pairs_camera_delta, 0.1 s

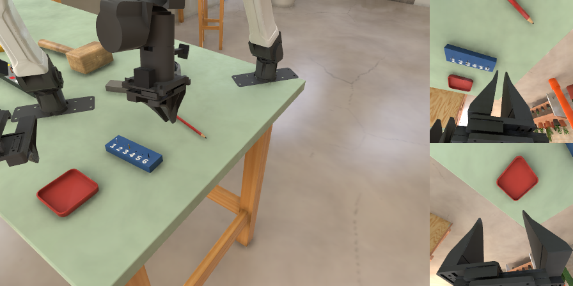R -317 28 450, 3 78 62, 94 -23 24, 75. L -90 -53 593, -7 89 46, 92 23 -30, 13. Camera 451, 1 -75 -67

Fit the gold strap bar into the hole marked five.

L: position x=-34 y=+5 z=+1 rotation rx=-1.5 ry=+2.5 rz=+2.4
